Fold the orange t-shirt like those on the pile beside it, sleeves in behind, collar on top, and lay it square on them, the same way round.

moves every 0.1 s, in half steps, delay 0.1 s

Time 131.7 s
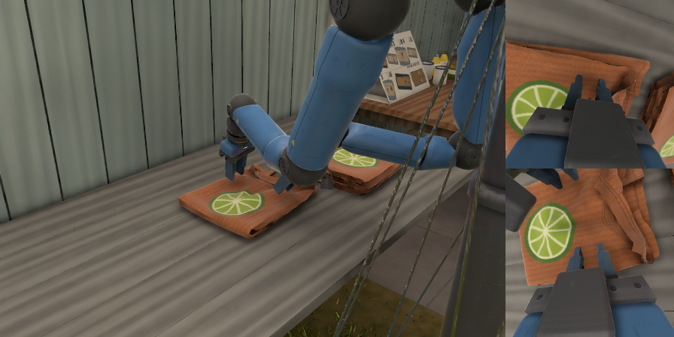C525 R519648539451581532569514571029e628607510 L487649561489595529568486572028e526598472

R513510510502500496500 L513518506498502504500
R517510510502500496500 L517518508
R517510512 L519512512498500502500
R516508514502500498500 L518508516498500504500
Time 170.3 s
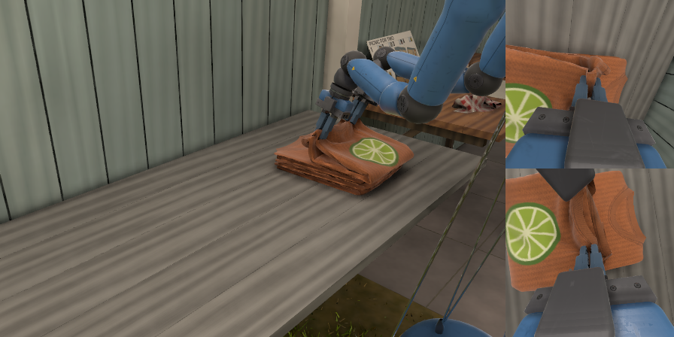C525 R579628617452581466427485567008e661581577 L551629586463593496429475566013e595579512

hold
R500500500
hold
hold
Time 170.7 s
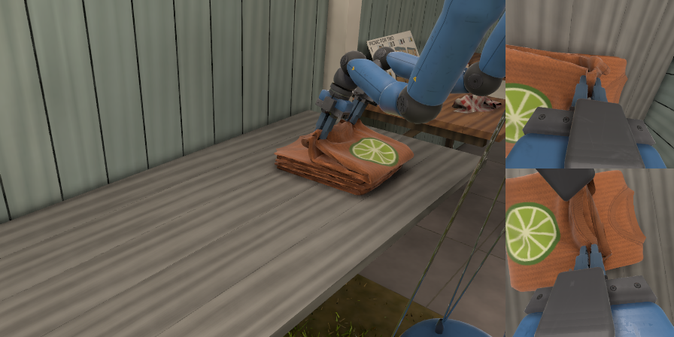C525 R579628617452581466427485567008e660581577 L551629586463593496429475566013e595579512

hold
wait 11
R493500507498500500500 L491500505498500498500
R486500512498500498500 L485500510497500496500
R484502514498500498500 L482500514497500496500
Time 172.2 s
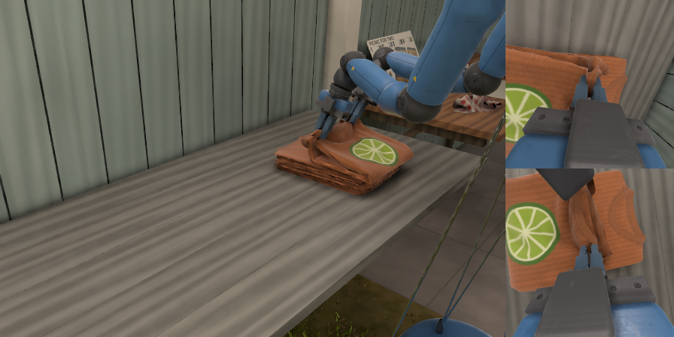C525 R578628618452581466427486567008e659580579 L550629587464593496429476566013e594578514

R484504514498500498500 L484502514496500498500
R484504514499500496500 L484504512496500498500
R484504512499500496500 L484504512497500496500
R487508510496500498500 L484506512
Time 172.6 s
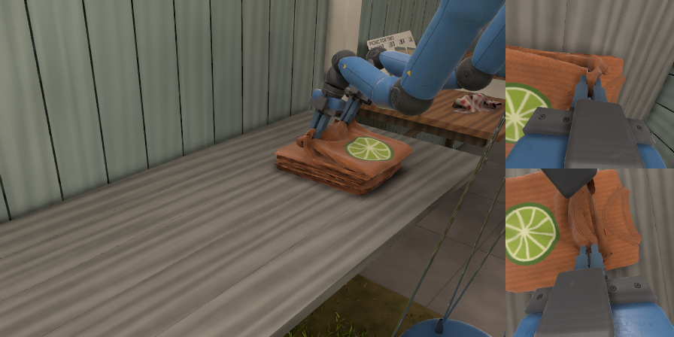C525 R574629621454582465427488568008e655578583 L546630590467594493428480567013e591575519

R486510512496500498500 L487510510498500498500
R486512512499500496500 L487512510496500498500
R489514511499500496500 L489514509497500496500
R491516509497500496500 L489516509497500496500
